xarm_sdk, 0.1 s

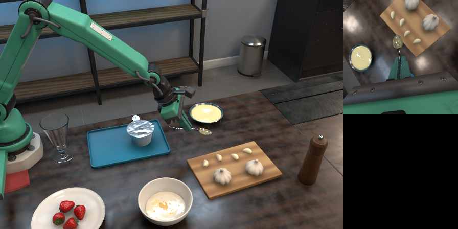R 553 -169 117, 47 -14 -87, -43 -90 -8, 6. Camera 248 -956 803, 24 76 -60, 95 -31 -1
arm.set_servo_cartesian([553.3, -169.0, 117.2, -174.7, -28.7, -28.0])
arm.set_gripper_position(43)

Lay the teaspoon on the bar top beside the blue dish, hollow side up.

arm.set_servo_cartesian([608.5, -126.0, 99.5, -173.0, -35.3, -23.8])
arm.set_gripper_position(0)
